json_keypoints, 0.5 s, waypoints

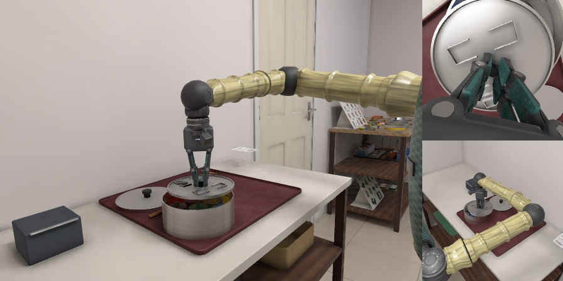R 690 0 121, 0 -1 -100, 89 46 0, 13. Base. Camera 324 672 361, 43 -89 -17, -90 -43 -4
{"arm": {"points": [689.6, 1.5, 241.5, 675.0, -7.4, 121.5, 704.7, 7.9, 121.5]}, "base": [0.0, 0.0, 0.000]}

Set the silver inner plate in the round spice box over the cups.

{"arm": {"points": [684.1, 31.6, 241.5, 675.9, 24.9, 121.5, 692.3, 36.5, 121.5]}, "base": [0.3, 0.0, 0.001]}
